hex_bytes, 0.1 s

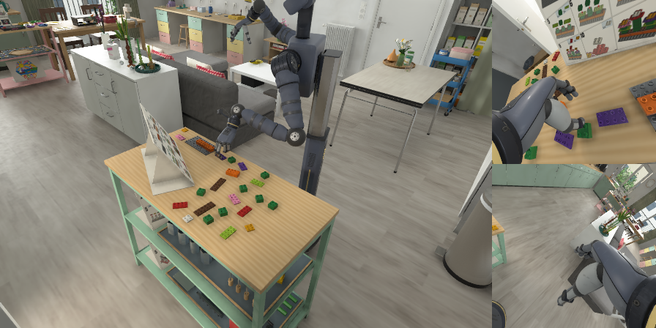R -21 429 1921, 0 100 0, -92 0 38, 96, tips 15 -12 123, 21 106 124, 4 106 125, -13 107 122, -28 104 102. L -95 826 1282, -1 100 0, 56 1 83, 47, tips 14 -16 124, 24 -78 125, 6 -78 125, -10 -41 66, -22 -39 60. Base. Camera 893, 1 57 82, 100 -3 0

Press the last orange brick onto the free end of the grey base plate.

8008008008008008000008008008008008008008008008008008008008008008007177778108017FD79081B800800800800800800800800800800800800800800800800800800
